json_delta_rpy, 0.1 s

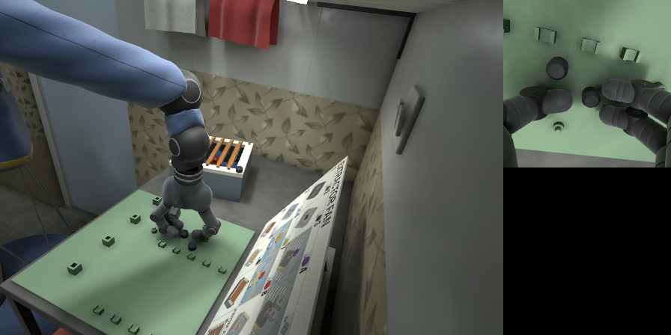R 394 -817 15, 1 9 -100, -60 80 7, 27, tips 0 -26 159, 15 24 160, -15 24 160. Base. Camera 143 -1279 521, 60 62 -50, 76 -65 11

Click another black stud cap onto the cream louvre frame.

{"arm": {"grip": 0.14, "thumb": {"thumb_x": 0.0, "thumb_y": 5.1, "thumb_z": 0.0}, "index": {"index_x": 0.0, "index_y": -3.2, "index_z": 0.2}, "middle": {"middle_x": 0.0, "middle_y": -4.9, "middle_z": 0.2}}}
